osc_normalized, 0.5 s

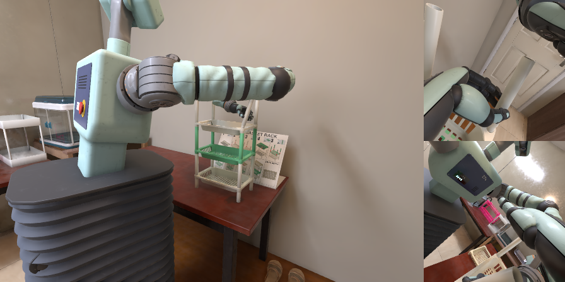R 482 -121 1057, -35 31 -88, -66 59 47, 24, tips 47 87 63, 22 118 84, 4 129 85. L 524 -136 1004, -57 -75 -33, -82 53 21, 12, tips 13 -24 105, 20 -49 105, 5 -47 105. Base. Camera -145 -707 1109, 62 74 -24, 77 -64 2

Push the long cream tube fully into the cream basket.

[0.008, 0.005, -0.117, 0.013, 0.000, -0.001, 0.40, 0.000, 0.000, 0.000, 0.000, 0.000, 0.000, 0.000, 0.000, 0.000, -0.060, 0.040, -0.010, -0.194, -0.287, 0.005, 1.00, 0.000, 0.000, 0.000, 0.000, 0.000, 0.000, 0.000, 0.000, 0.000, 0.000, 0.000, 0.000]
